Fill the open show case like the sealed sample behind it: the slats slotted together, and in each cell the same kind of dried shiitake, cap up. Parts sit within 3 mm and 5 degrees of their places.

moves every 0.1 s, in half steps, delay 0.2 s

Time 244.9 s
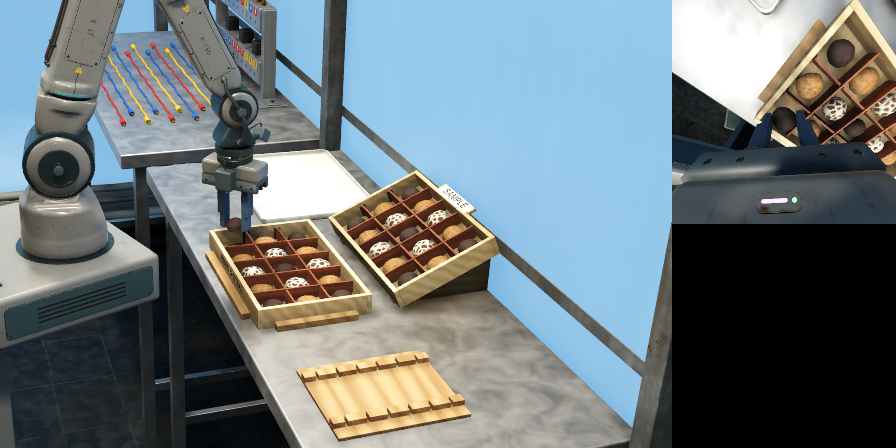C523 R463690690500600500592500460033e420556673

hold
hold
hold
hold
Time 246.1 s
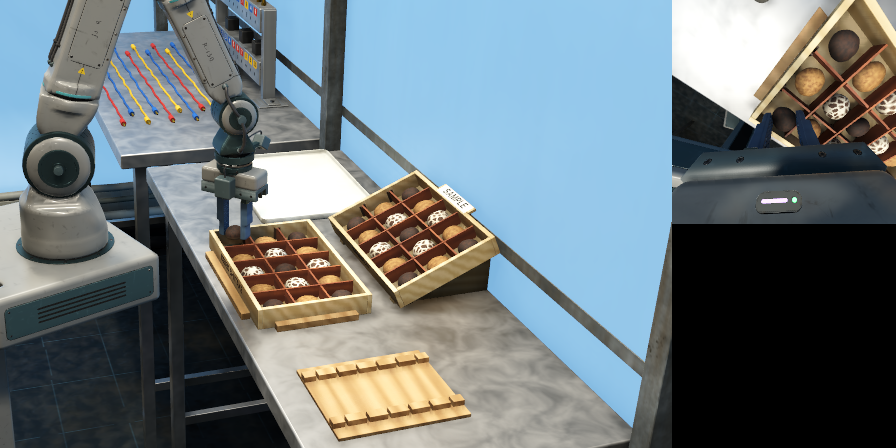C523 R463692689500600500592500460033e423557673

R500522500
R500516500
R500508500
R500504500
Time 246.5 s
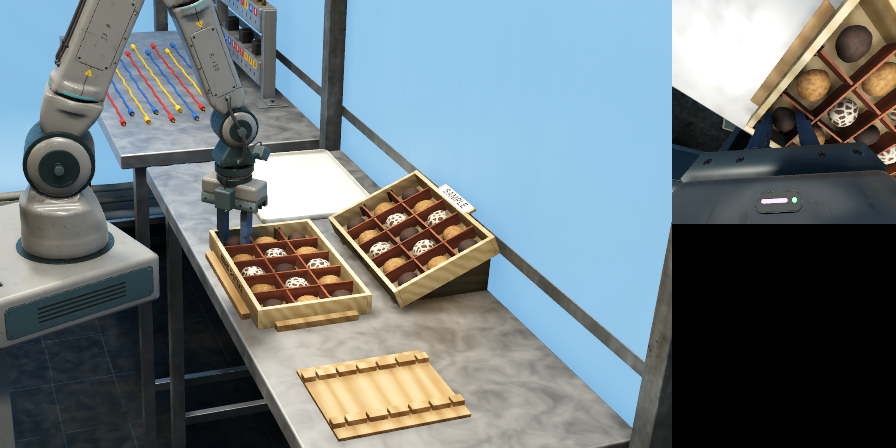C523 R463698689500600500592500460033e428559675

hold
hold
R500500500500500500510
R500500500500500500504
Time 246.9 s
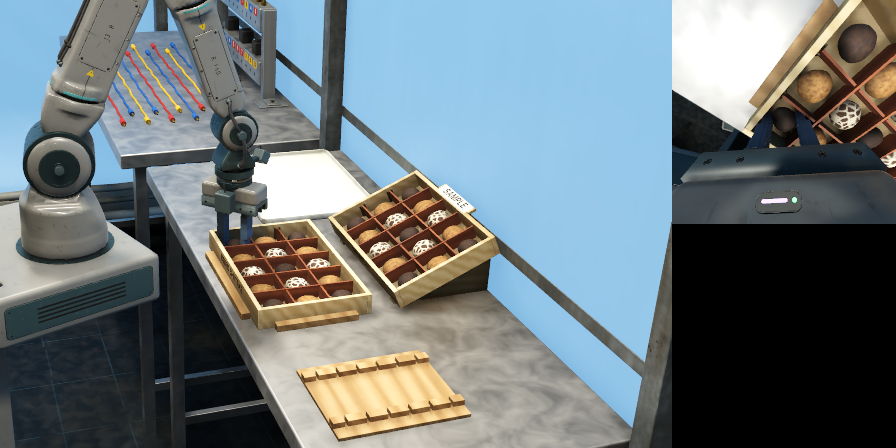C523 R463699689500600500592500460033e430560676

hold
hold
hold
hold
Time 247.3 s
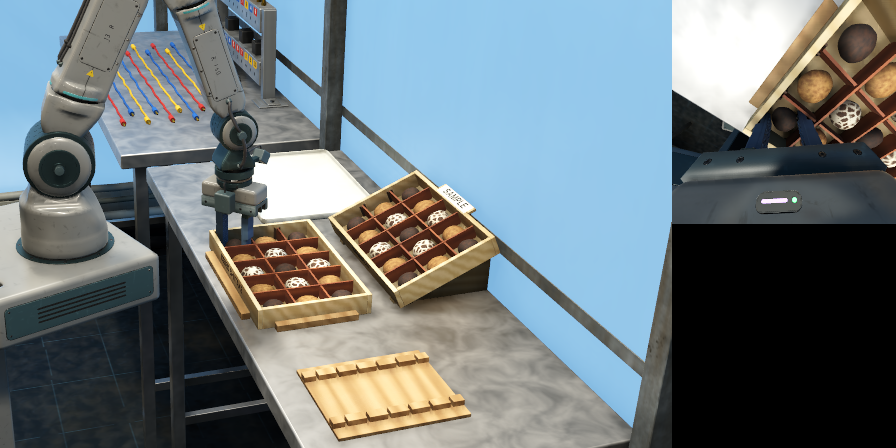C523 R463699689500600500592500460037e430560676

R500484500
R500464500
R500446500
R501438496
R510430482
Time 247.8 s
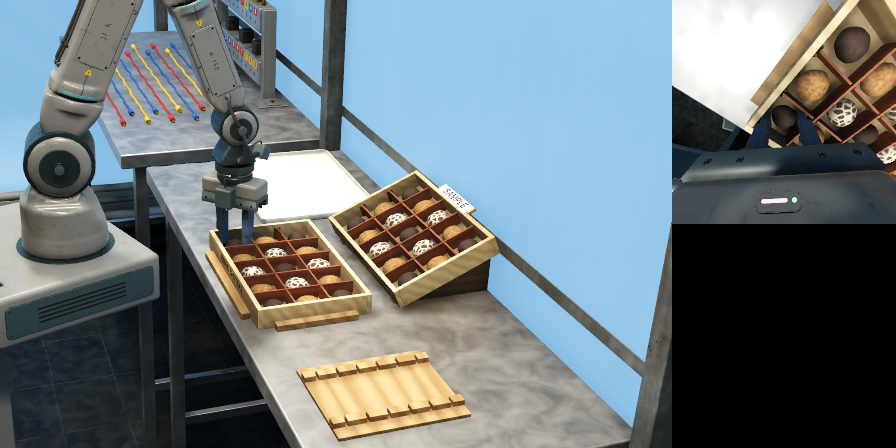C523 R463695689500600500592500460037e426558674

R521428468500504500500
R523438465500518500500
R519448469500532500540
R519446469500538500540
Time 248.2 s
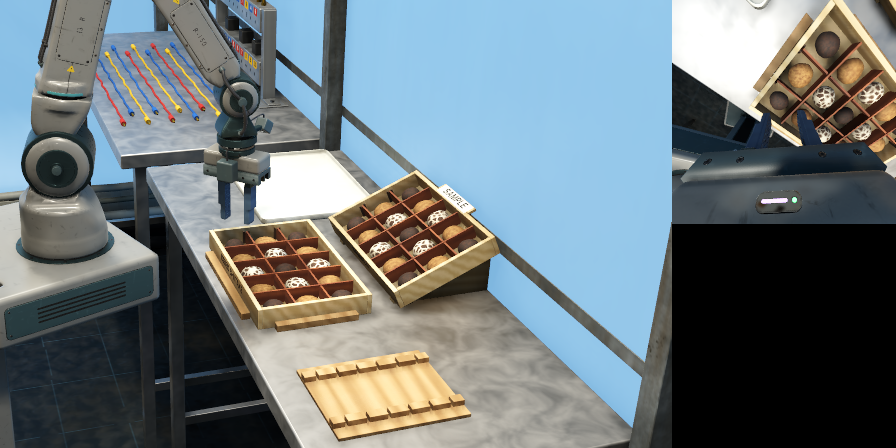C523 R465681686500600500591500459037e412554670

R522436463500538500540
R525430460500538500540
R526430459500538500540
R525430460500538500540
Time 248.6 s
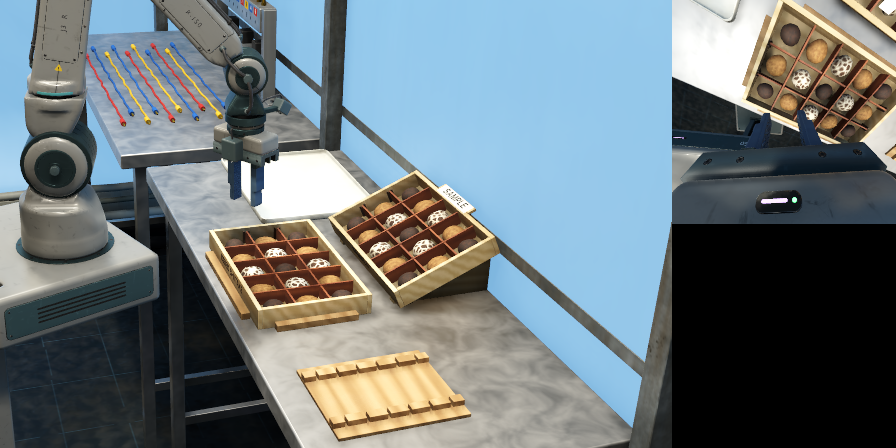C523 R470669679500600500578500438037e404552667

R526430459499538501540
R526430459499538501533
R525434460500536500500
R519446469500530500500
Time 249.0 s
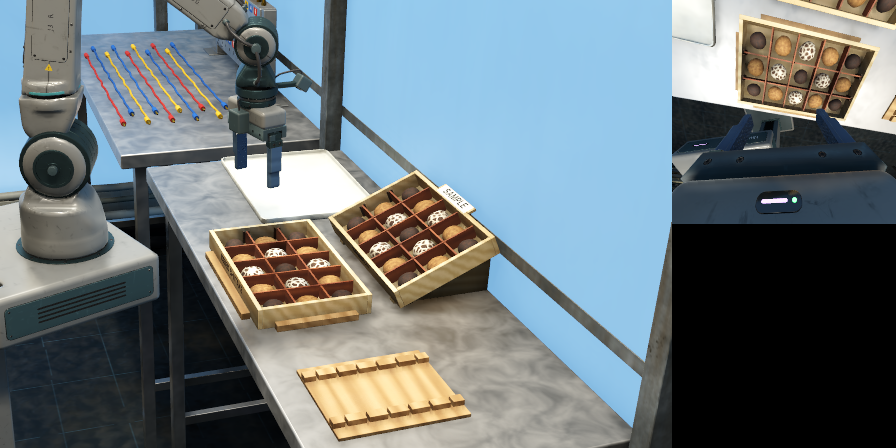C523 R475654671500600500558500418106e398552666

R514460478500522500500
R508478488500512500500
hold
R500500500
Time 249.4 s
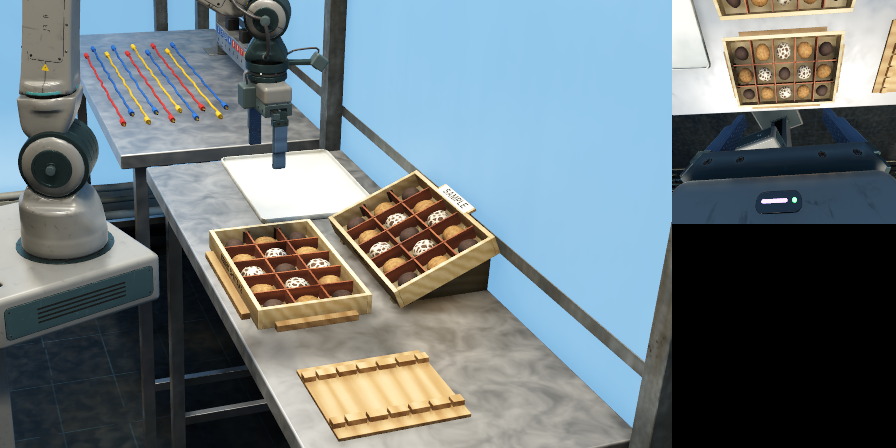C523 R479642664500600500538500408110e397552665

hold
hold
hold
hold
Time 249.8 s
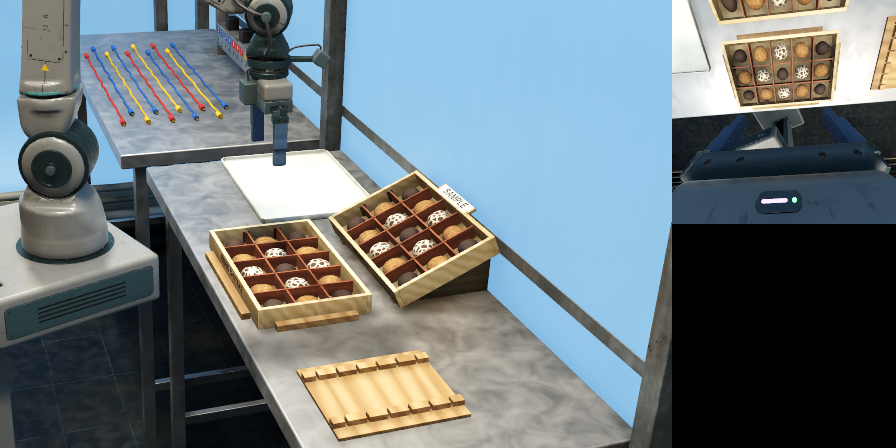C523 R480641663500600500537500407110e397552665

hold
hold
hold
hold
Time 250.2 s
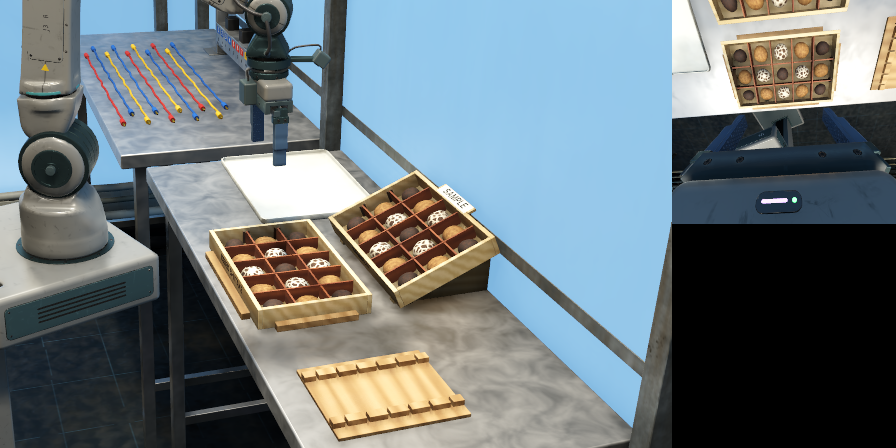C523 R480641663500600500537500407110e397552665

hold
hold
hold
hold
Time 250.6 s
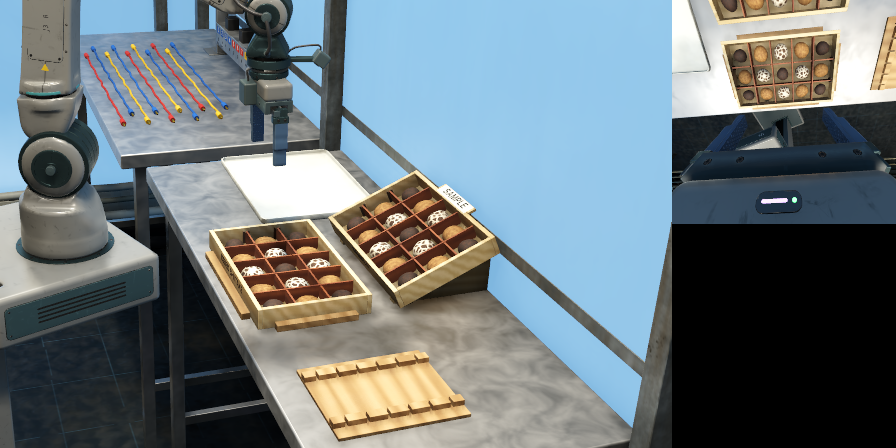C523 R480641663500600500537500407110e397552665

done
